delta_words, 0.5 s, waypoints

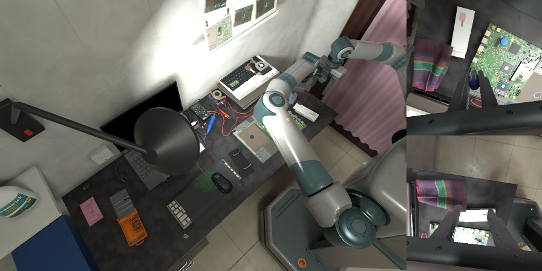R 545 983 786, 0 100 0, 64 0 -77, 60. L 409 1015 742, 0 100 0, -32 0 -95, 19. Base. Camera 1131, -5 88 47, 100 5 0

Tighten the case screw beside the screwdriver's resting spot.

R right 0 L left 1 away 2 ccw 71 close 19 B500500500
